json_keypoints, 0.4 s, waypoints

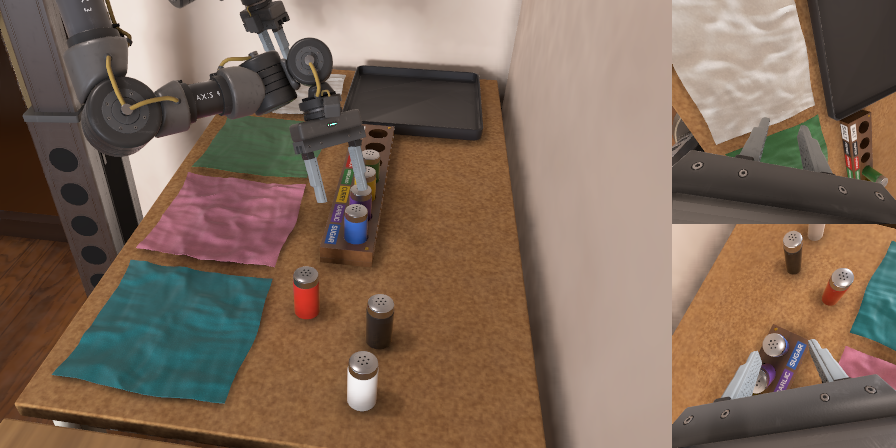R 493 -392 125, 25 -43 -87, -87 -50 0, 66. L 336 161 134, 34 -5 -94, 74 -61 30, 40. Base. Camera 503 -1211 677, -2 80 -61, 100 3 0
{"right": {"points": [462.7, -339.6, 229.3, 530.1, -370.3, 125.5, 455.5, -413.1, 125.4]}, "left": {"points": [295.9, 167.1, 246.7, 358.5, 143.0, 142.8, 314.3, 179.5, 125.0]}, "base": [0.0, 0.0, 0.000]}

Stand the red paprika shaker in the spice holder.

{"right": {"points": [436.5, -422.7, 229.2, 504.6, -452.0, 125.4, 431.0, -496.4, 125.3]}, "left": {"points": [296.1, 167.0, 246.9, 358.8, 143.0, 143.0, 314.6, 179.5, 125.2]}}
